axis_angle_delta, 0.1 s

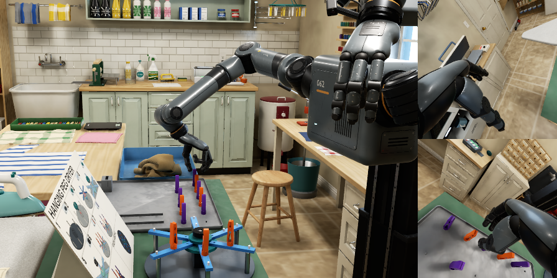R 334 -505 102, 0 0 -100, -97 23 0, 27, tips 17 25 124, 25 69 125, 6 69 124, -13 40 67. L 362 397 481, -1 0 -100, -73 -69 0, 96, tips 17 13 122, 29 -106 123, 6 -107 125, -18 -107 121. Base. Camera 808 1005 605, -31 -92 -24, -95 32 2

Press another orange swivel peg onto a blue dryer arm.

right position: -0.5 -1.3 -1.1; rotation: -0.17 -0.13 0.98 1.8; gripper: 2.7; thumb: 0.0 0.0 0.0; index: 0.0 0.0 0.0; middle: 0.0 -0.1 0.0; ring: 0.0 0.0 0.0
left position: 0.0 0.0 0.0
base: 0.0 0.0 0.0
